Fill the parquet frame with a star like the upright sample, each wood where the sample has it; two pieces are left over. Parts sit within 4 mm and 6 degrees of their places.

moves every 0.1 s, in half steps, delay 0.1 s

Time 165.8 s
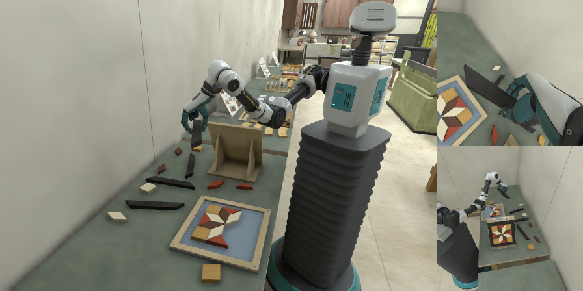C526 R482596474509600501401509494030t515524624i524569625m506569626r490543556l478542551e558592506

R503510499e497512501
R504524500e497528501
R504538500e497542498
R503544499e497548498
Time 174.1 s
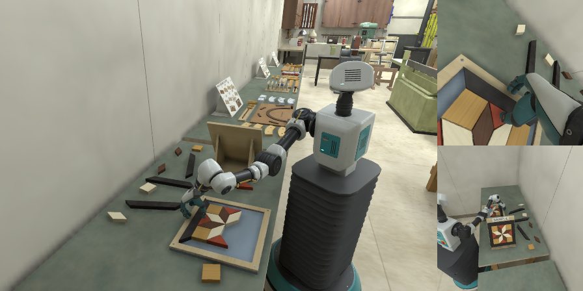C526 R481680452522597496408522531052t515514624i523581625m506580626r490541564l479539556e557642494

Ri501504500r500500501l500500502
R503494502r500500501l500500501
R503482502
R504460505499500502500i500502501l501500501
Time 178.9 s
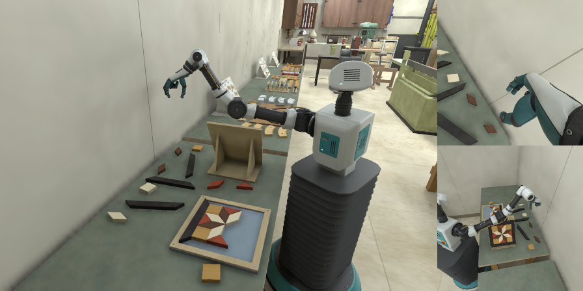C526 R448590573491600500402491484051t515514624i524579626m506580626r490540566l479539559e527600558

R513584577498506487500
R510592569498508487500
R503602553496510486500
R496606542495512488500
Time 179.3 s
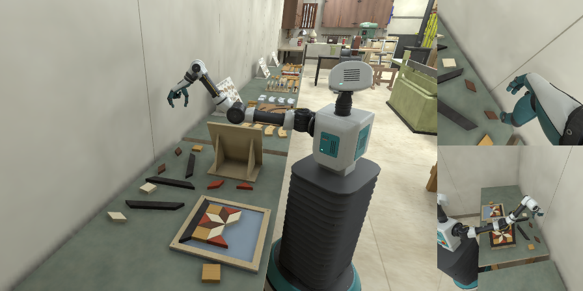C526 R450610591501600499401501489051t515514624i524579626m506580626r490540566l479539559e528611573

R491610527497514489500
R486612520498518492500
R481614512500520496500
R481614509501522498500
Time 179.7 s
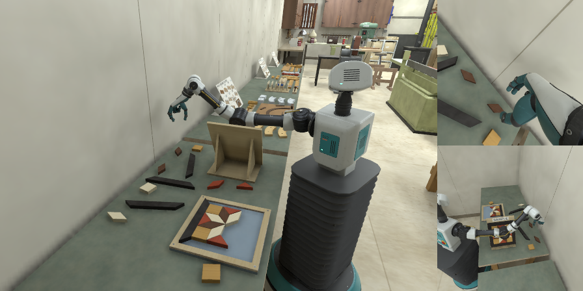C526 R447632596508600496400508500051t515514624i524579626m506580626r490540566l479539559e533624584

R483612513503524502500
R487610522504526505500
R492608537505526508500
R496600546506526510500
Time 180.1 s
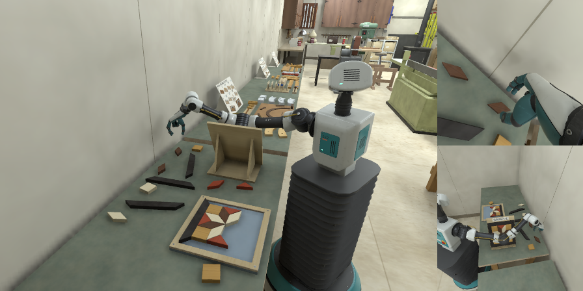C526 R443655599507600497402507516051t515514624i524579626m506580626r490540566l479539559e538634592

R500582547506522510500
R503558539505516508500
R503532523
R504512509501504503500
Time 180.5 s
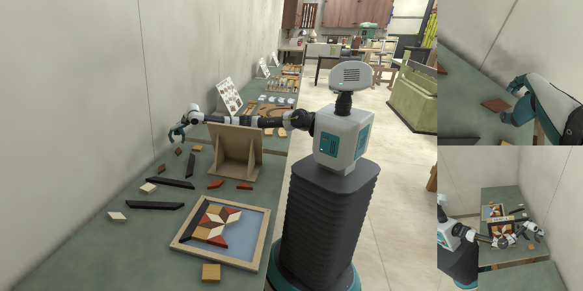C526 R441671608501600500404501530051t515514624i524579626m506580626r490540566l479539559e545637600

R506502501
hold
hold
hold
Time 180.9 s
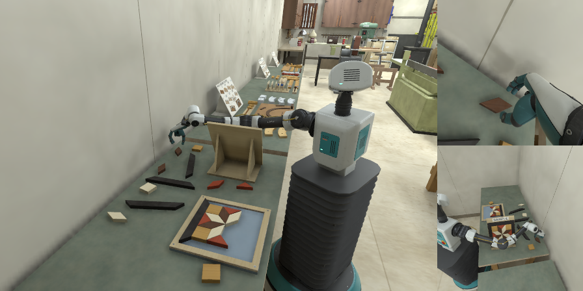C526 R441672609500600500405500530051t515514624i524579626m506580626r490540566l479539559e546638601

hold
hold
hold
R508494498
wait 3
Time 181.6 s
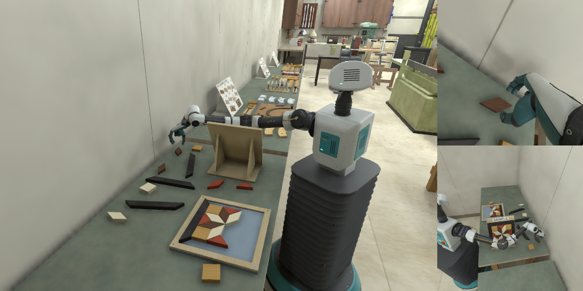C526 R442672609500600500405500530051t515514624i524579626m506580626r490540566l479539559e546637601

hold
R505526499
R505554499
R505566499
R504552500502502501500
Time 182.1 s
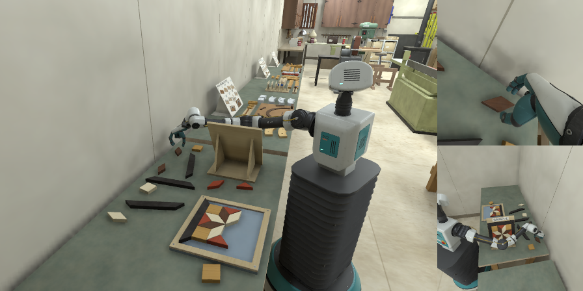C526 R442677608500600500405500530051t515514624i524579626m506580626r490540566l479539559e546639601

R505532499
R507514500
hold
R504496500
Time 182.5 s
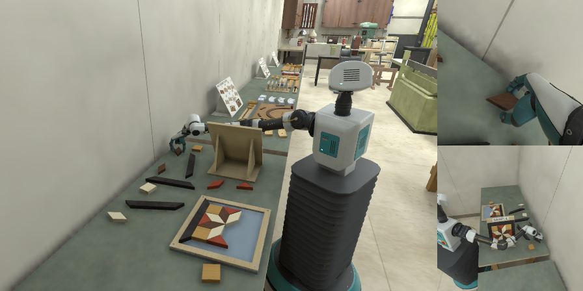C526 R442686608500600500405500531051t515514624i524579626m506580626r490540566l479539559e547643599

hold
hold
hold
Rt500510500i500495500m500489500
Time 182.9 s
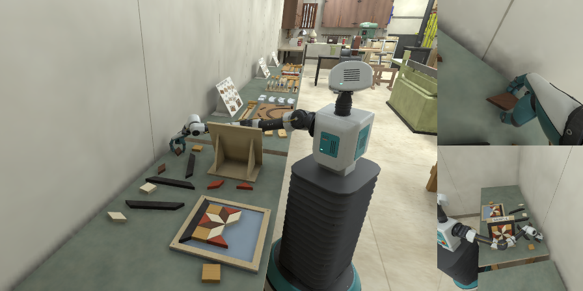C526 R442686608500600500405500531051t515514624i524579626m506580626r490540566l479539559e547644599

hold
Rt500504500i500494500m500494500
Rt500498500i500494500
Rt501504499i500498499m500496498r500500499
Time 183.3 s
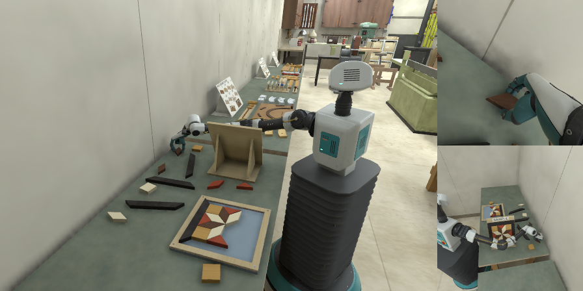C526 R442686608500600500405500531039t515520624i524574626m506573626r490540566l479539559e547644599

Rt501511498i499497499m500494498r500500497l500500498
Rt502516497i499496499m500493498
Rt501515497i499495499m500493498r500500497l500500497
Ri500494499m500492498r500500497
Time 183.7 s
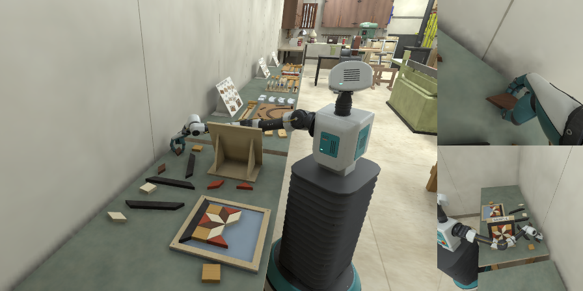C526 R442686608500600500405500531036t515521624i524573625m506572625r490540564l479540558e547644599

Rr500500497l501500498
Rr500500497l501501498
hold
R505488499t500514498i499494499r500500497l500500498
R505478499
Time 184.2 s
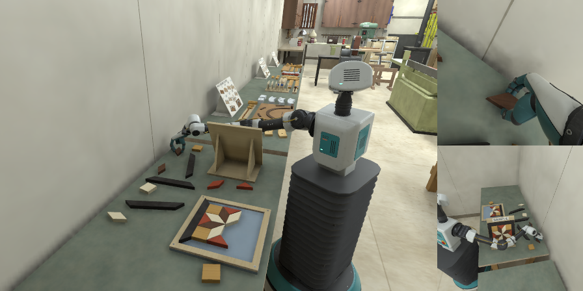C526 R442686608500600500405500531036t515521624i524572625m506572625r490540560l479540555e547644599

R505460499r499501497l500500498
R506440497502498497500
R510418492503496495500
R512400488502494492500t500514497r500501499l500501499
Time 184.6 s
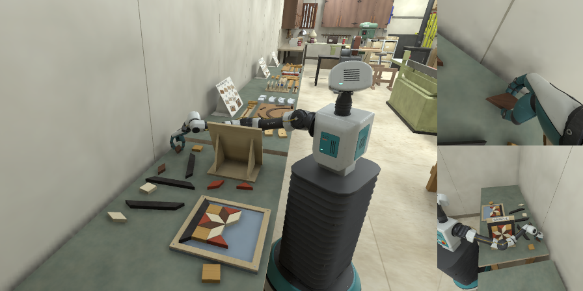C526 R442680608501600501405500531036t515521624i524572625m506572625r490541557l479540552e546641600

R513390487502492492500
R514386488502490492500
R515386490501488494500r500502499
R518386497499488495500
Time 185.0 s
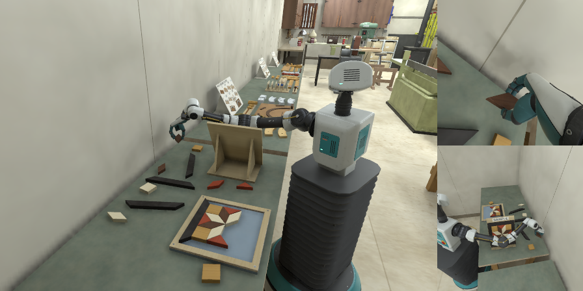C526 R443660606506600503404505526036t515521624i524572625m506572626r490542556l478541551e542636596

R520386505499490497500
R522388513497490501500
R526390520498490503500
R527392525497490505500
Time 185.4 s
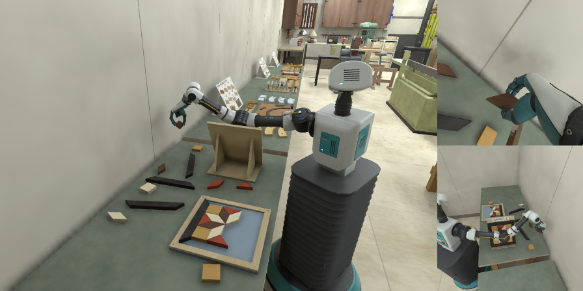C526 R446640606508600503402507520036t515521624i524572625m506572626r490543556l478541551e535627589

R525394524498490508500
R523400520497490505500
R518410513497490505500
R510422506500490504500
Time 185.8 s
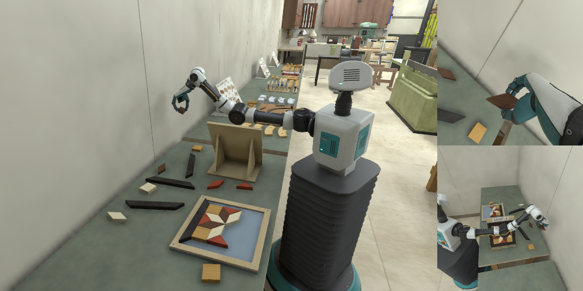C526 R450618612503600501401503512036t515521624i524572625m506572626r490543556l478541551e531614583

R505434503501490505500
R503456499501492503500
R504476498501496503500
hold
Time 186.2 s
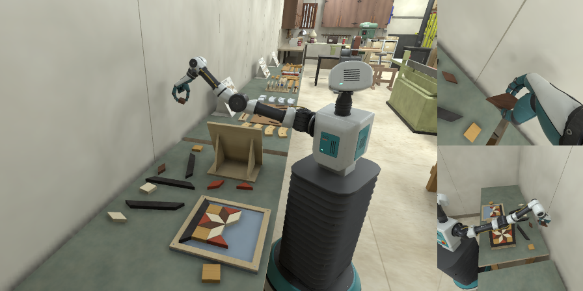C526 R450606613501600500400501505036t515521624i524572625m506572626r490543556l478541551e531597577

hold
hold
hold
R507496500
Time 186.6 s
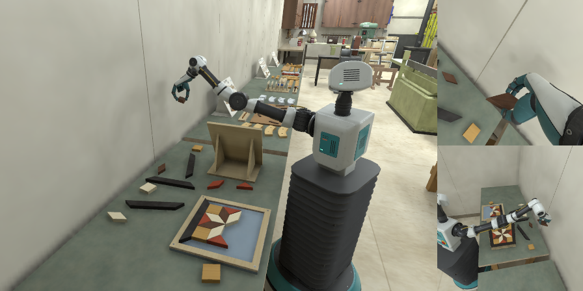C526 R450604612500600500400500504036t515521624i524572625m506572626r490543556l478541551e531596576

B498502504
B490507517
B479514535
B470521550
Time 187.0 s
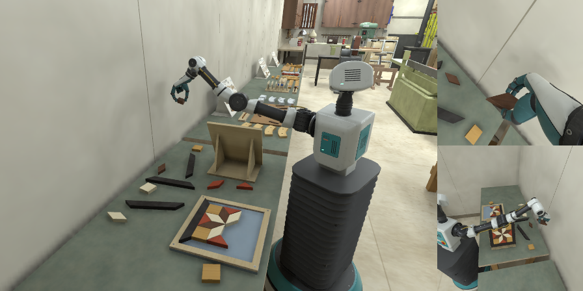C526 R449605607501600500400501501036t515521624i524572625m506572626r490543556l478541551e532596574

B463525561
R514496496 B461527565
B462526563
B467523556
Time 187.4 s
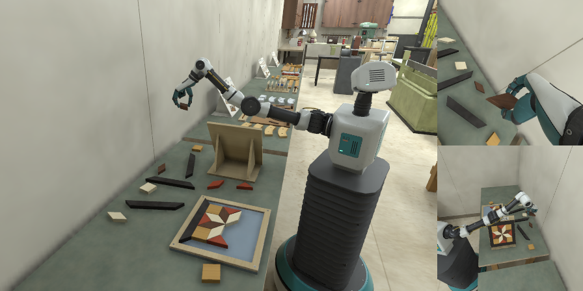C526 R459603573500600500401500483036t515521624i524572625m506572626r490543556l478541551e543596557

B475517542
B486510525
B494504513
B494505516
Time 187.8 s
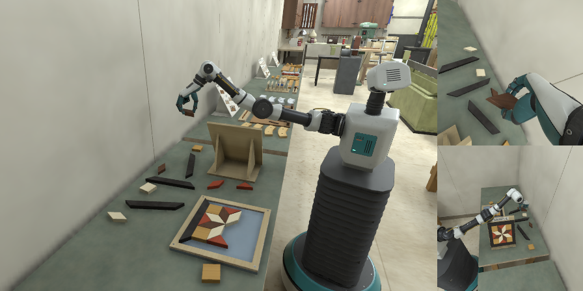C526 R466604554500600500404500473036t515521624i524572625m506572626r490543556l478541551e553596544

B488511531
R514488496 B480518548
B475522560
B473524566
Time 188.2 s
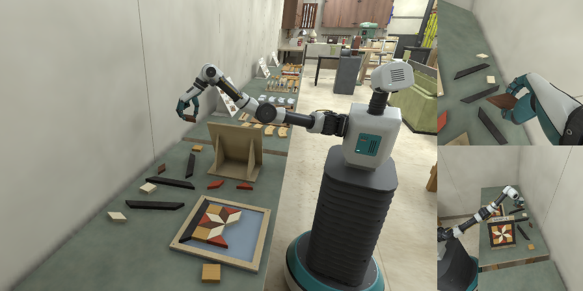C526 R471605532500600500407500463036t515521624i524572625m506572626r490543556l478541551e558596535

B474523564
B477520558
B482515545
B489510528
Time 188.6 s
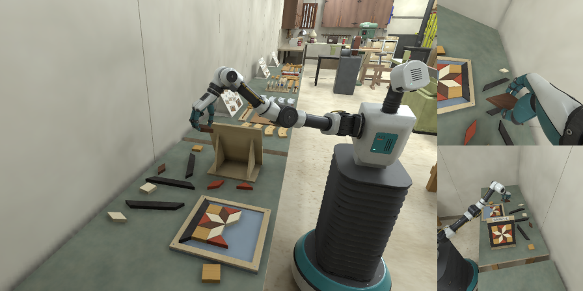C526 R489604500500600500415500447036t515521624i524572625m506572626r490543556l478541551e574596518

hold
hold
hold
hold
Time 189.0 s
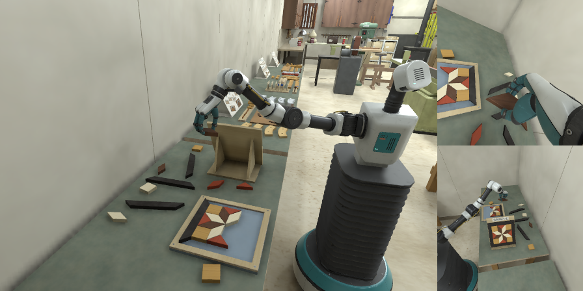C526 R491605494500600500417500444036t515521624i524572625m506572626r490543556l478541551e578596513

hold
hold
hold
hold
